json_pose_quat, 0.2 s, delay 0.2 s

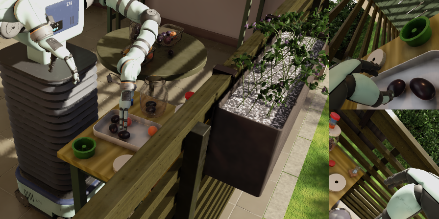R 432 -360 381, 0 0 -100, 100 0 0, 81, tips 13 -10 103, 18 89 104, 3 90 105. L 470 -101 73, -1 0 -100, -54 84 1, 52, tips 14 -36 103, 20 -102 98, 3 -100 104. Base. Camera 1127 -1040 939, -37 73 -58, 86 50 8
{"right": {"position": [0.432, -0.360, 0.381], "rotation": [0.000, 0.707, 0.707, 0.002], "gripper": 0.081, "thumb": [0.013, -0.010, 0.103], "index": [0.018, 0.089, 0.104], "middle": [0.003, 0.090, 0.105]}, "left": {"position": [0.470, -0.101, 0.073], "rotation": [0.002, 0.283, -0.959, -0.003], "gripper": 0.052, "thumb": [0.014, -0.036, 0.103], "index": [0.020, -0.102, 0.098], "middle": [0.003, -0.100, 0.104]}, "base": [0.000, 0.000, 0.000]}

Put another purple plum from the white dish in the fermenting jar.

{"right": {"position": [0.431, -0.360, 0.381]}, "left": {"position": [0.471, -0.101, 0.066], "rotation": [0.001, 0.277, -0.961, 0.000], "thumb": [0.014, -0.037, 0.103]}}
